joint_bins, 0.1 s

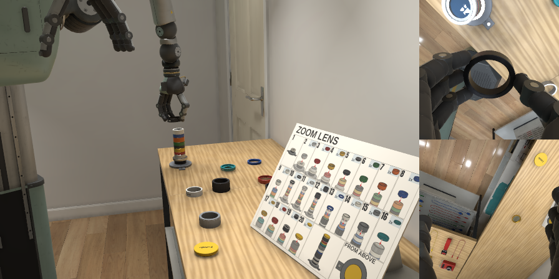R joints 135 -2 -116 82 -71 48 81, 515 44 1348, 0 0 -100, 0 100 0, 126, tips 0 -75 145, 23 74 147, 0 74 147, -23 74 147. L joints 13 133 -112 122 3 10 -91, -29 596 1064, 0 0 -100, 97 24 0, 52, tips 0 35 145, 23 -28 146, 0 -34 147, -23 -25 146. Torso joints 923. Base. Camera 1275 -297 1363, -75 61 -24, 64 77 -5

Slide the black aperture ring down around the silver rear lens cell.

128 128 128 128 128 128 128 255 128 128 128 128 128 128 128 128 128 128 128 128 131 125 120 120 133 132 125 76 128 128 128 128 128 128 128 128 128 128 128 128 128 128 128 128
